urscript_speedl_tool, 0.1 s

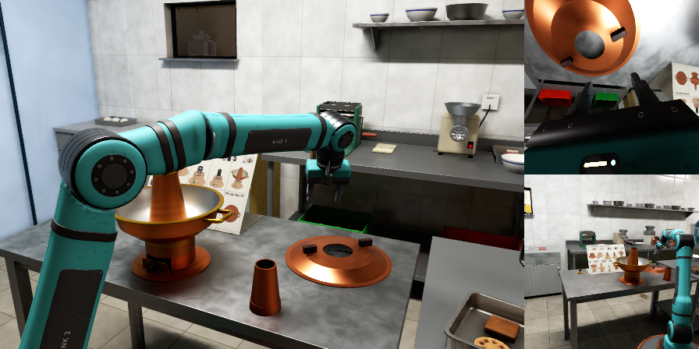R 172 393 1075, -1 92 39, -100 0 -3, 66. Camera 591, 0 29 96, 100 0 0

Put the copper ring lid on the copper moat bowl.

speedl(in_tool([0.050, -0.207, 0.108, -0.14, -0.02, -0.32]), a=5)
rq_move(101)
